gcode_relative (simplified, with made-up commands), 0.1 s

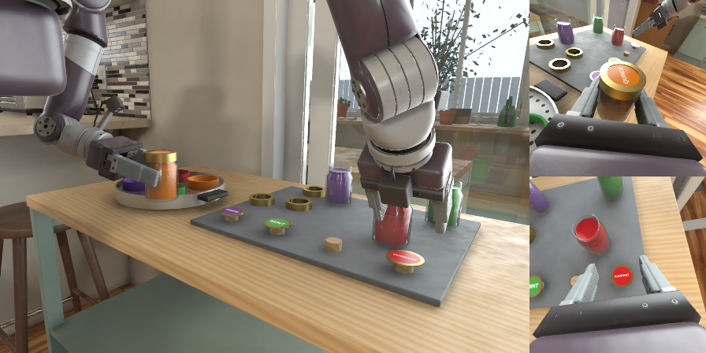R 422 -476 91, 63 -4 -77, -7 -100 -1, 70. L 364 -53 105, 30 -90 -32, -95 -32 1, 59. Base. Camera -83 -546 245, 83 51 -22, 52 -85 2

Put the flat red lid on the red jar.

T1 G91 G1 X0.7 Y-0.7 Z-3.8
T2 G91 G1 X3.4 Y0.7 Z0.8 A0.4 B-0.3 C1.0 S49.3
